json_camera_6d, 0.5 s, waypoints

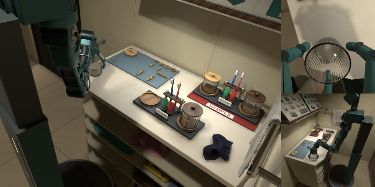R -272 -169 1374, 4 70 72, 21 69 -69, 90, tips 0 -53 153, 46 27 153, -46 26 152. Base. Camera 821, 8 -77 -63
{"arm": {"position": [-0.272, -0.169, 1.374], "rotation": [0.977, -0.176, 0.123, 0.212, 0.695, -0.687], "gripper": 0.090, "thumb": [0.000, -0.053, 0.153], "index": [0.046, 0.027, 0.153], "middle": [-0.046, 0.026, 0.152]}, "base": [0.000, 0.000, 0.000]}

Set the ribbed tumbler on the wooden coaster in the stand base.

{"arm": {"position": [-0.272, -0.169, 1.374], "rotation": [0.977, -0.176, 0.123, 0.212, 0.695, -0.687], "gripper": 0.062, "thumb": [0.000, -0.034, 0.150], "index": [0.025, 0.014, 0.148], "middle": [-0.025, 0.014, 0.148]}, "base": [0.000, 0.000, 0.000]}
